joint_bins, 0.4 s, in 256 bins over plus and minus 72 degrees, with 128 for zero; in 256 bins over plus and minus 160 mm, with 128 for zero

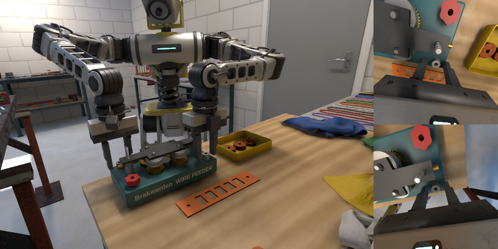R joints 98 24 -117 81 -78 68 22, 508 -128 64, 0 0 -100, 51 -86 0, 40. L joints 75 26 -82 84 76 -90 88, 489 103 64, 0 0 -100, -51 86 0, 40. Torso joints 394. Base. Camera 1008 39 327, -95 3 -32, 5 100 -5

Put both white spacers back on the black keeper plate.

127 128 128 127 128 127 128 93 127 128 128 127 127 129 128 94 128 128 128 128
